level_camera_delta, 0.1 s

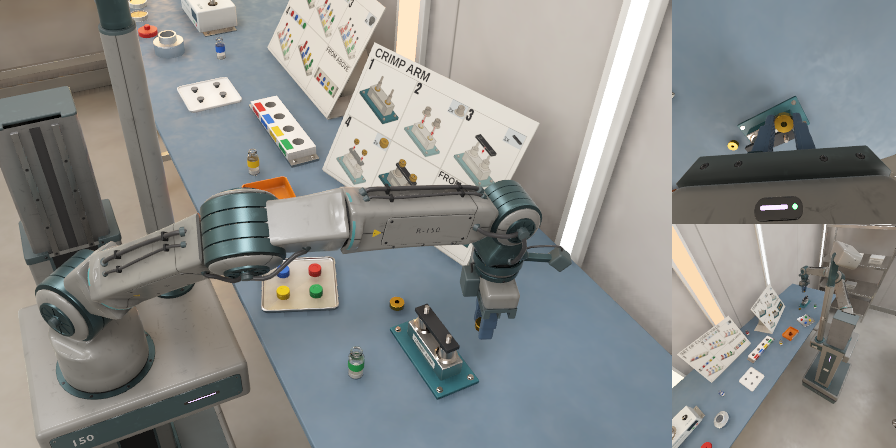R 232 812 707, 0 100 0, 3 0 -100, 24. Base. Camera 929, 0 65 76, 100 0 0

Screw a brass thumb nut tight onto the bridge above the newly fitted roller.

R459498499500480501490 B500500500
